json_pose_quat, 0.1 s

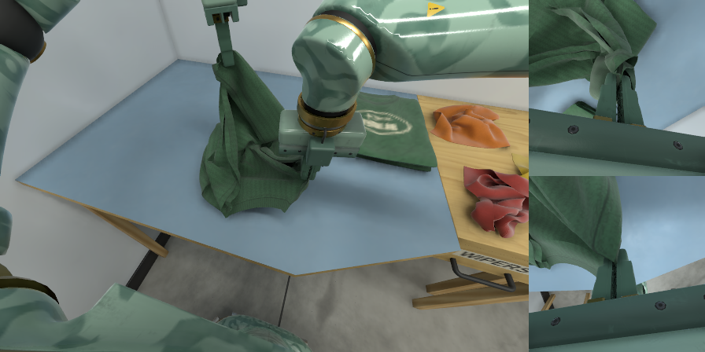R 431 10 956, 6 -2 -100, 20 -98 3, 3. L 562 211 1079, 11 0 -99, 85 52 10, 4. Base. Head 17 53. Camera 193 22 1239, 58 18 -80, 30 -96 0
{"right": {"position": [0.431, 0.010, 0.956], "rotation": [0.014, 0.994, 0.099, 0.031], "gripper": 0.003}, "left": {"position": [0.562, 0.211, 1.079], "rotation": [0.046, 0.487, 0.872, 0.029], "gripper": 0.004}, "base": [0.000, 0.000, 0.000], "head": [0.301, 0.922]}

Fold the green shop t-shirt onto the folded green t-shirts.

{"right": {"position": [0.444, -0.006, 0.990], "rotation": [0.023, 0.984, 0.169, 0.054], "gripper": 0.000}, "left": {"position": [0.561, 0.234, 1.085], "rotation": [0.066, 0.520, 0.850, 0.042], "gripper": 0.000}, "head": [0.300, 0.919]}
